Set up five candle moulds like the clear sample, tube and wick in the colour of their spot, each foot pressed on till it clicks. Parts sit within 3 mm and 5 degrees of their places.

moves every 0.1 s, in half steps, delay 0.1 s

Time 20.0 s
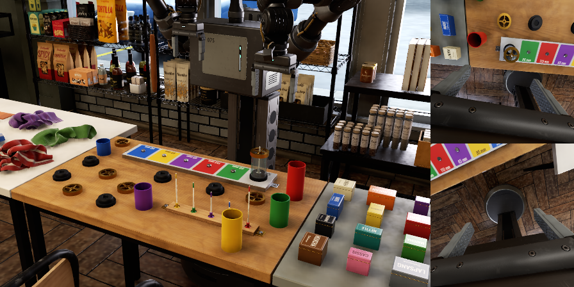C523 R474586664500600500418500557110e421509701 L542595566500600500418500557110e593522601

hold
R500500500500516500500 L494498506498504501500
R500500500500538500500 L486498513495512504500
R500500500500568500500 L472494524492520507500
R501500502500592500500e506490511 L465492533489526510500
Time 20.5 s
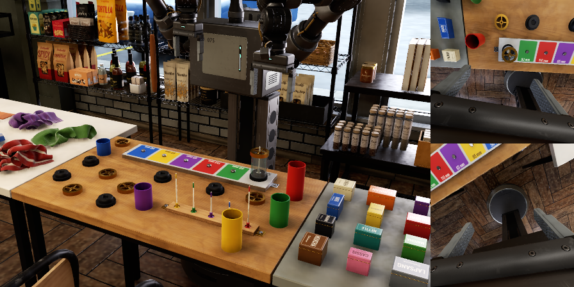C523 R474586664500600500426500567110e421510700 L540595567499600499420500560110e593522601

R501500502500608500500 L456492538487532513500
R499498503500612500500 L457492540489534512500
R500498500500614500500e497504497 L455492541490534514500
R499500498500614500500 L452492540490534514500
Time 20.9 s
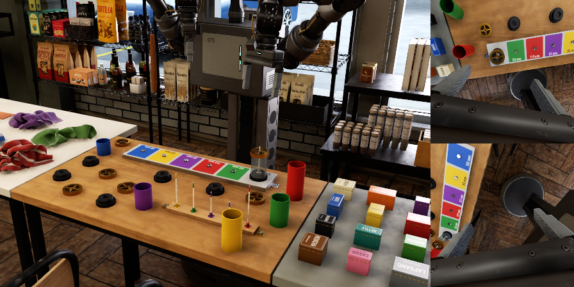C523 R474586664500600500487500599110e422509701 L532593574490599492434500576110e597522603

R500500500500612500500 L453492542491532516500
R501500502500612500500e499498504 L456492543493532515500
R500500500500612500500e505488513 L461492539494530515500e510514492
R500500500500612500500 L468494530496524512500e507516489
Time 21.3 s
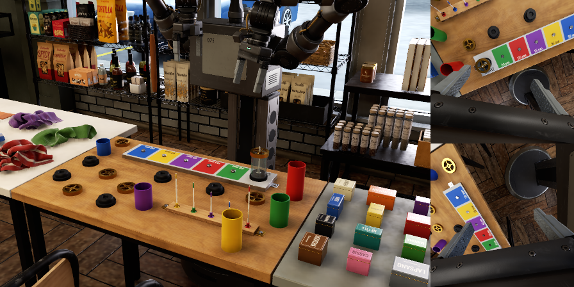C523 R474586664500600500569500572110e421510701 L522591584477597489456500590110e599523603

R500500500500614500500 L479496518496514508500
R500500500500614500500 L492500507499506503500
R498500501500612500500 L498500501
R498500501500612500500e500500500
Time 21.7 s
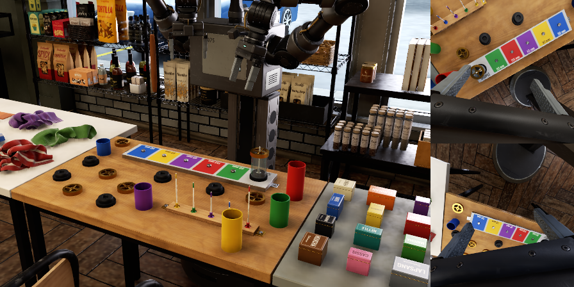C523 R474586664500600500600500500110e421509701 L518591587471595489465500594110e600524602

R500500500500612500500e509486514
R503500501500614500500
R501500502500612500500
R500500500500612500500e499504496
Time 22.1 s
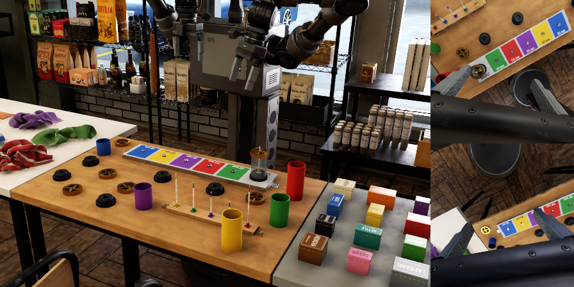C523 R474586664500600500570500428110e422508702 L518591587471595489465500594110e600524602

R497500499500612500500
R500500500500612500500
R501500502500614500500e503498501
R500500500500612500500e508488512
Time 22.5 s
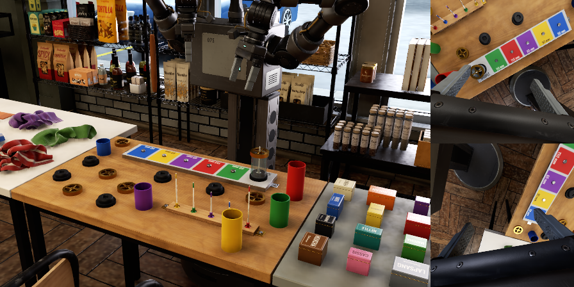C523 R474586664500600500498500400110e421510700 L518591587471595489465500594110e600524602

R500498500500604500500
R500498500500594500500
R494502494499570498500
R484504484499538496500
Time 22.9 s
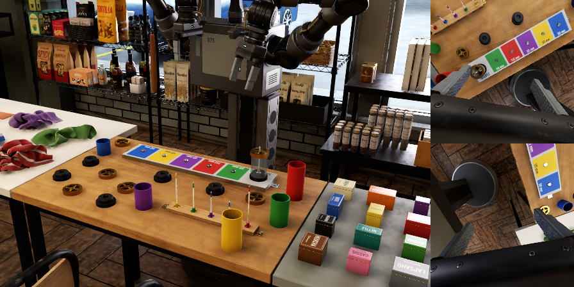C523 R474586664500600500433500425110e422509701 L518591587471595489465500594110e600524602

R465504466494522494500e475512507
R443506446489522491500e461518509
R427508428486528490500e452528508
R420510420483532489500e451534504
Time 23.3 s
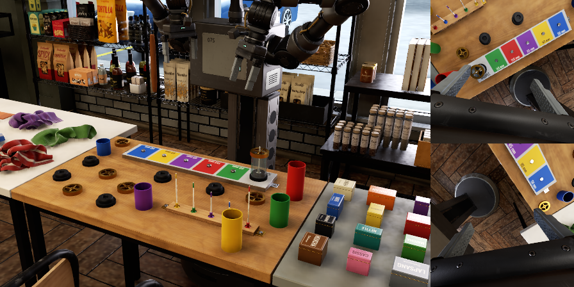C523 R466587656504600494420500440110e416512702 L518591587471595489465500594110e600524602

R416512415482534489500e453536504
R416510415482532491500e458534502
R416510417481532494500e466534499
R422508421481530494500e472530497
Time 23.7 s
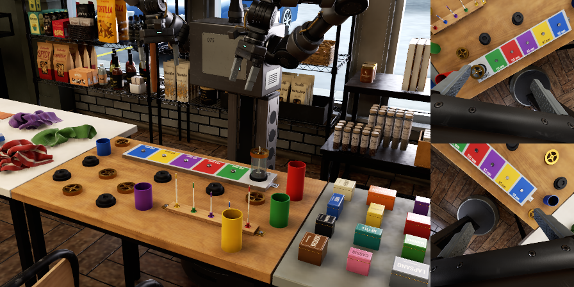C523 R449589638509598481408501460110e407519702 L518591587471595489465500594110e600524602

R435506435484526497500
R455504454489518498500
R477502476493510498500
R493500492
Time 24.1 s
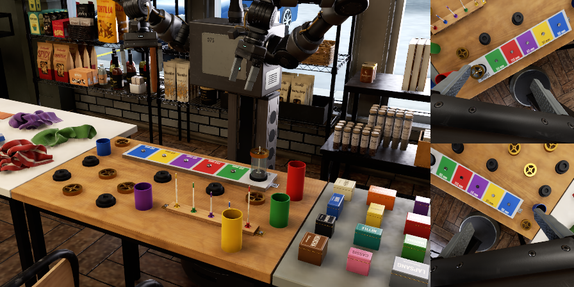C523 R437591627508596472403500475110e402524702 L518591587471595489465500594110e600524602

R499498498
hold
R500500500
B501500502
B506500512
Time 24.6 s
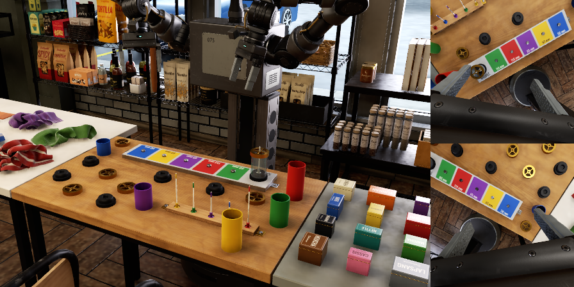C523 R436591626508595470403500476110e402525702 L518591587471595489465500594110e600524602

B515500529
R502502495 B524501547
L503504490 B530502557
L504504492 B531502559
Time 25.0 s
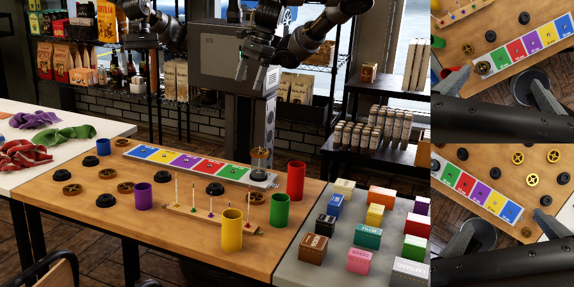C523 R441590616510595470405500469110e400525687 L525590583472595486458501591110e606524603

B527501550
B520501537
R499496509498500501500 B510500518
R496496508 L496496508
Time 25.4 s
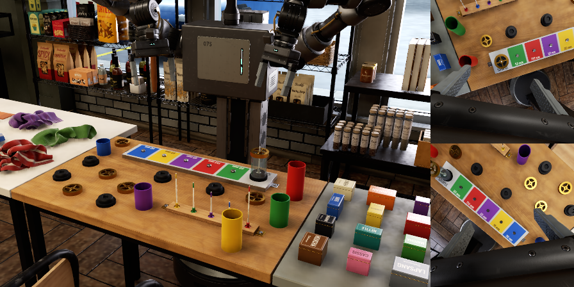C523 R453591592514595473411501455110e402525659 L541591572474595483445500583110e618524606

hold
hold
L499500498
hold
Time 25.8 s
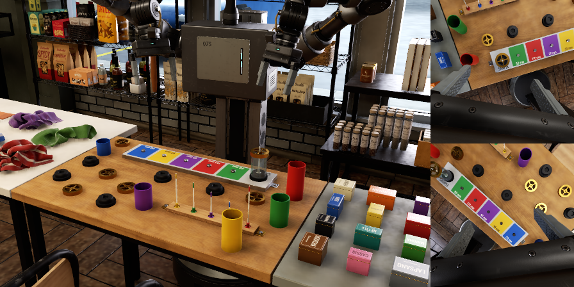C523 R453591592514595472411500454110e402524658 L542590573475595483444500583110e618524606

hold
hold
R494508494498500501460 L494508500500504500460
R487522479497500499460 L484522495500508500460
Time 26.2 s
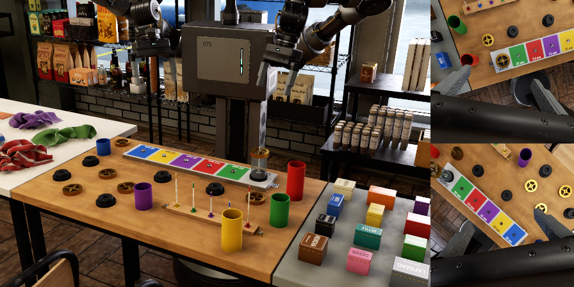C523 R453591592514595472411500454110e402525658 L542591573475595483444500583110e618524606

R475544458497502497460 L469542485501514497460
R464564438494502496460 L455558480501518497460
R456574428492502496470 L445572477501524497462
R453578425490502497500 L439580477501526497500e438526449
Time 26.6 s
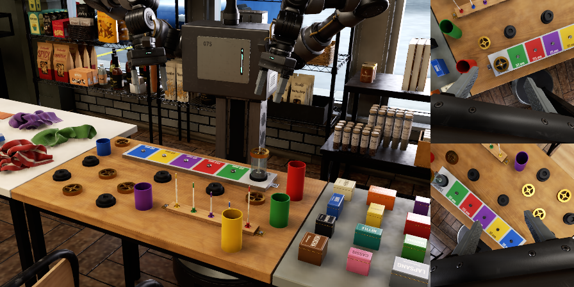C523 R449599585515594470411500455070e399531654 L536598571475596485451500587077e613527601

R455578425490504495500 L439582477501528497500e430526450
R453580425490504495500 L439582477501528497500
R452580423490502497500e496562470 L439582477501528496500
R454580423490502497500e502562470 L440584474501528496500
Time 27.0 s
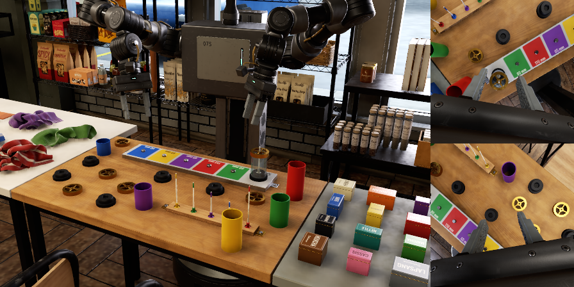C523 R439615569518592464410500457055e396544647 L524615566475596492469500595054e599532590

R454580423490502497500e506566468 L440584474501528497500
R454580423490504495500e510572467 L441584476499528498500
R454580423490504495500e515570469 L441582476499528496500
R455580425490502497500 L442582478499528496500
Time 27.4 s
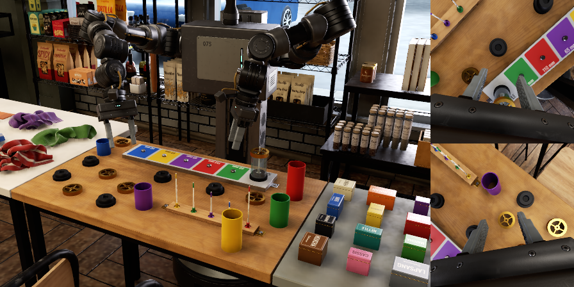C523 R430631553519589459409500458055e398557641 L511632560476597498489500599054e583542582

R457578430490502497500 L446578478499526498500e430564475
R463574436490502497500 L457572481499522498500e442564480
R476558455493502498500 L472554486499516498500e457548487
R486536473 L485532493
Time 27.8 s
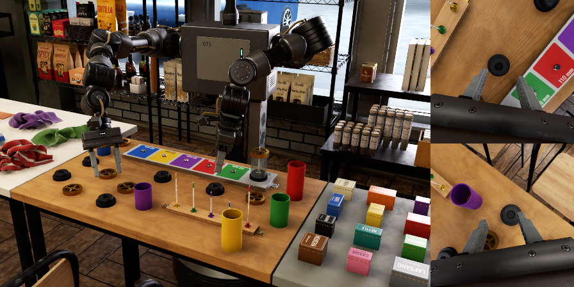C523 R421648539521586453409500460055e404572634 L501649556479598502507500600054e568554577

R494516489496502499500 L493514498498504501500
hold
hold
hold
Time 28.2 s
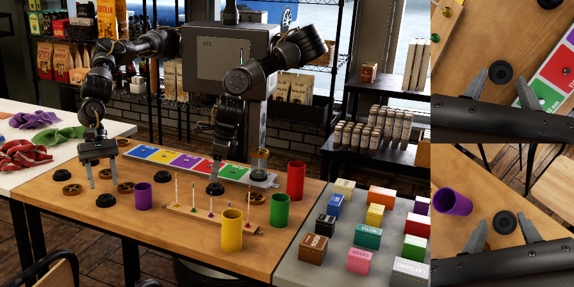C523 R419653536521585451408500460055e407578632 L498653555479598502512500599054e565557576

hold
R500516500 L500518500
R500534500 L500536500
R502550499 L500548500
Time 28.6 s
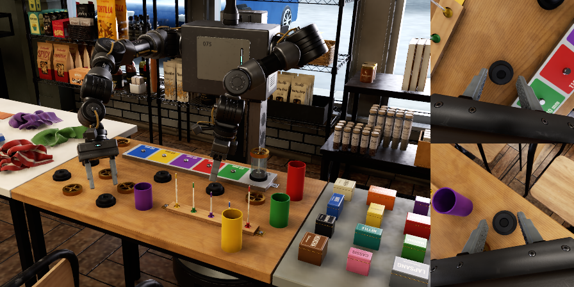C523 R419653536521585451408500461055e407578632 L498654555479598502512500599054e565558576

R501546497 L500546500
R500534500502500499500 L500534500
R500518500 L501520502
hold
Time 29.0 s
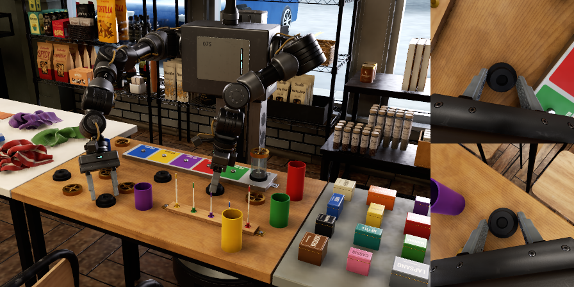C523 R419662535521585451408500460055e409585631 L498663555479598502512500599054e564564575

R501504502
R500504500
R500504500501500502480 L500502500500498500480
hold
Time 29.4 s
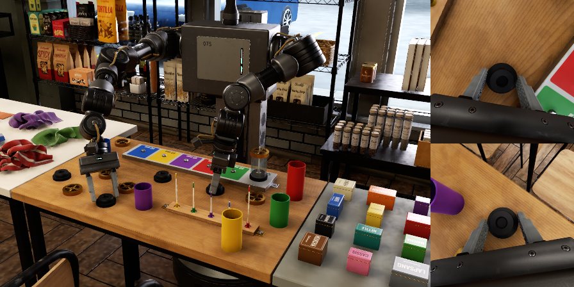C523 R420663535522585451408501460055e410586630 L498664555479598502512500599054e563565574

hold
hold
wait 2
R500498500 L500496500
R503486501 L502484499
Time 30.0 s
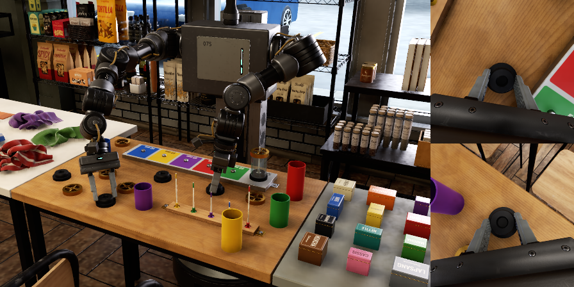C523 R420663535521585451408500461043e410585630 L498664555479598502511500599043e564565574

R513474514 L509472514
R530468538 L523464541e529466505
R549470561 L537462565e549460506
R562472576e440460540 L548466583e558462508
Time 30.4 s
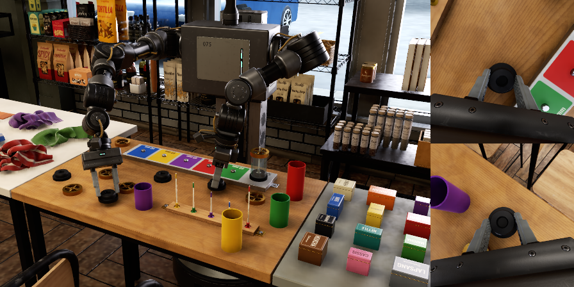C523 R421660537520585452408500461043e405581633 L500660557479598502511500599043e567561575

R569476584e449466537 L549476587
R572480585e462470530 L545484582
R571482583e471478525 L537494565
R572484585e482478517 L526504544
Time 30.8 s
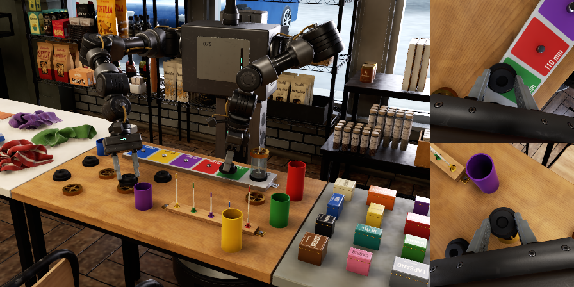C523 R436654555520585451408499461043e394574640 L510654575479598501511501599043e578555576

R572484585e487482513 L512508523
R574484585e498480505
R571484583e506480498
R572484585e513476494 L500500500
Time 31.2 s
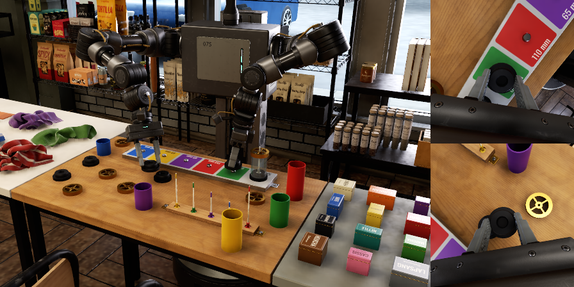C523 R450651572520585451408500461043e391570643 L513655581479598502511500599043e581555577

R572488585e523478486
R574492585e535478478
R567504578e540484474
R560518570
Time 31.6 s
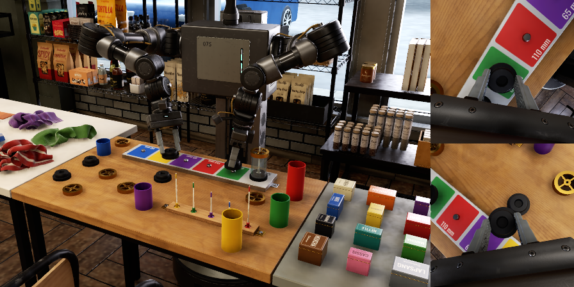C523 R465648590521585451408500461043e396565640 L513655581479598502511500599043e581555577

R544526553
R525528529
R508524512
R501514504
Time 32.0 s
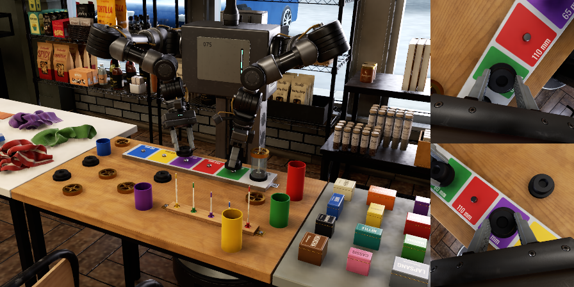C523 R474652601521585451408500461043e403567635 L513655581479598502511500599043e581555577

hold
hold
R502508499 L502510499
R502518499 L500520500
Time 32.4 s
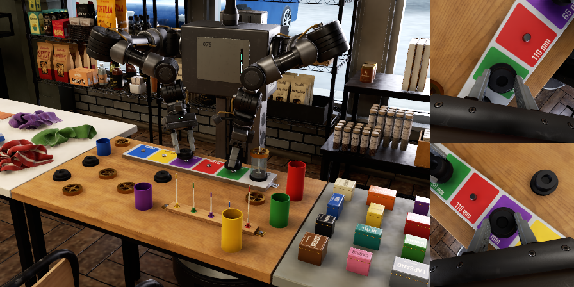C523 R474654601521585452408500460043e404568635 L513655581479598502511500599043e581555577

R502524499 L500526500
R500524500 L500526500
R500530500 L501530502
R501534502 L501534502
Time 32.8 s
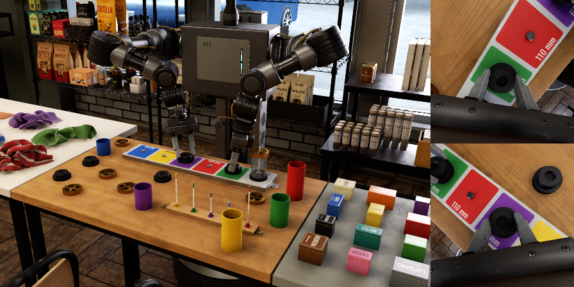C523 R475658601521585452408500461043e404572634 L513659581479598502511500599043e580558576

R499536503 L500536500
hold
R501534502507498502500
hold
